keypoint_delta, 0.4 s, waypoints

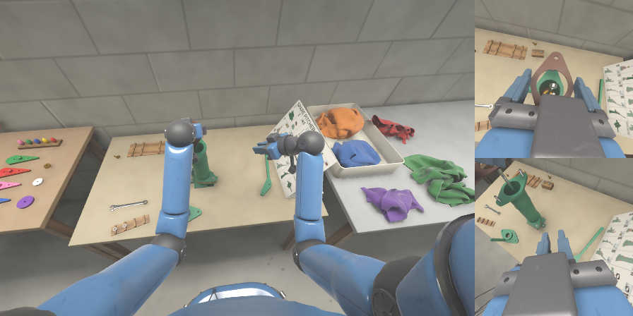R 82 547 494, -57 64 51, 66 0 75, 19. L -175 506 547, -9 65 76, 99 0 12, 86. Base. Camera 856, 0 78 63, 100 0 0

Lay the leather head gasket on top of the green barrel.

R499500500 L499538500497500498506500500 B500500500
